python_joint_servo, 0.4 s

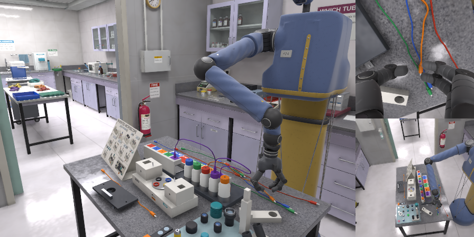R joints 77 9 -114 93 -64 -15 32, 628 93 49, 0 1 -100, -78 63 1, 28, tips 0 -26 158, 15 25 160, -15 24 160. Torso joints 918. Base. Camera 1671 473 690, -71 -65 -27, -67 74 -1
arm.servo_j([1.336, 0.163, -1.998, 1.620, -1.111, -0.256, 0.557])
arm.gripper.move(0.028)
arm.move_thumb(0.000, -0.026, 0.158)
arm.move_index(0.015, 0.025, 0.160)
arm.move_middle(-0.015, 0.024, 0.160)
torso.move(0.918)
base.move(0.000, 0.000, 0.000)

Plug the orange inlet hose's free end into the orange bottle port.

arm.servo_j([1.325, 0.142, -1.997, 1.630, -1.116, -0.271, 0.574])
arm.move_middle(-0.015, 0.025, 0.160)
